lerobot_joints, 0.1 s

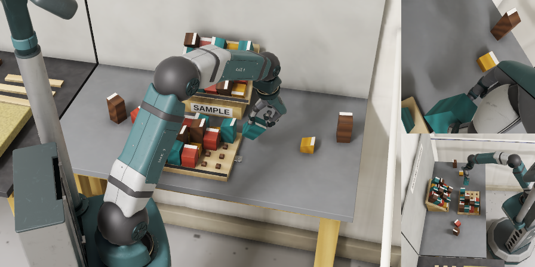R joints -34 31 90 49 42, 501 344 124, -47 17 -87, 87 -6 -49, 22, tips 16 20 124, 15 70 125, 6 45 63. Torso joints 590. Base. Camera 52 -913 1270, 16 73 -66, 97 -25 -4
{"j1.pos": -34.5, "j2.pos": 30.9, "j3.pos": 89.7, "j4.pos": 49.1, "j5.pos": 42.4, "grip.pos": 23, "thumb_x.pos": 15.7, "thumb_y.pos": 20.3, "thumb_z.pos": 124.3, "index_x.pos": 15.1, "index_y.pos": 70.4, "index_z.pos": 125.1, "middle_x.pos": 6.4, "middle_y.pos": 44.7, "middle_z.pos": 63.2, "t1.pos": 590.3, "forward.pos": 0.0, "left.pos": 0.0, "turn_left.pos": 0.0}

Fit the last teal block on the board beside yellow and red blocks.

{"j1.pos": -35.8, "j2.pos": 31.2, "j3.pos": 86.9, "j4.pos": 60.7, "j5.pos": 63.1, "grip.pos": 8, "thumb_x.pos": 16.7, "thumb_y.pos": 35.1, "thumb_z.pos": 121.4, "index_x.pos": 16.9, "index_y.pos": 55.7, "index_z.pos": 121.7, "middle_x.pos": 6.4, "middle_y.pos": 44.8, "middle_z.pos": 63.1, "t1.pos": 590.3, "forward.pos": 0.0, "left.pos": 0.0, "turn_left.pos": 0.0}
